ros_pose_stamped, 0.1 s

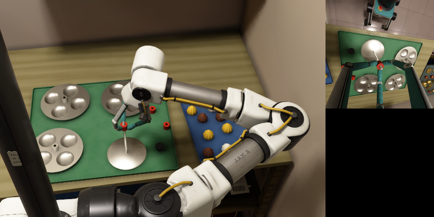R 457 -132 163, 10 27 -96, 32 90 29, 18, tips 0 -15 198, 13 8 199, -14 8 199. Base. Camera -328 -182 1164, 64 -6 -76, -8 -100 1
pose: {position: {x: 0.4574, y: -0.1325, z: 0.1626}, orientation: {x: 0.169, y: 0.975, z: 0.143, w: 0.025}}
gripper: {position: 0.0177}
thumb: {thumb_x: 0.0000, thumb_y: -0.0147, thumb_z: 0.1984}
index: {index_x: 0.0132, index_y: 0.0078, index_z: 0.1992}
middle: {middle_x: -0.0136, middle_y: 0.0081, middle_z: 0.1990}
base: {forward: 0.0000, left: 0.0000, turn_left: 0.000}

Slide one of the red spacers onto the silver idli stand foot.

pose: {position: {x: 0.4567, y: -0.1325, z: 0.1188}, orientation: {x: 0.169, y: 0.974, z: 0.149, w: 0.027}}
gripper: {position: 0.0032}
thumb: {thumb_x: 0.0000, thumb_y: -0.0038, thumb_z: 0.1950}
index: {index_x: -0.0047, index_y: -0.0017, index_z: 0.1921}
middle: {middle_x: 0.0043, middle_y: -0.0004, middle_z: 0.1928}
base: {forward: 0.0001, left: -0.0002, turn_left: 0.000}
